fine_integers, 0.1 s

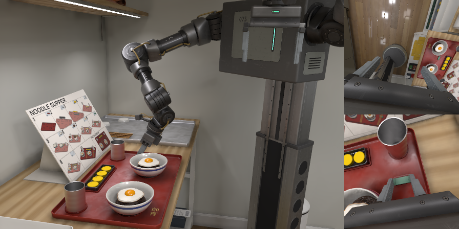R 429 -307 837, 34 -33 -88, -70 -72 0, 43. L 359 237 1274, 0 0 -100, 66 -75 0, 110. Base. Camera 979 696 1324, -56 -79 -26, -82 57 2
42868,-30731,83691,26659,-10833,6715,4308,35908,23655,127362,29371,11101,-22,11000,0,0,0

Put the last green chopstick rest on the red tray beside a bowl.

42860,-30923,83370,26641,-10687,6879,3319,35913,23643,127360,29370,11101,-19,11000,-1,-14,2
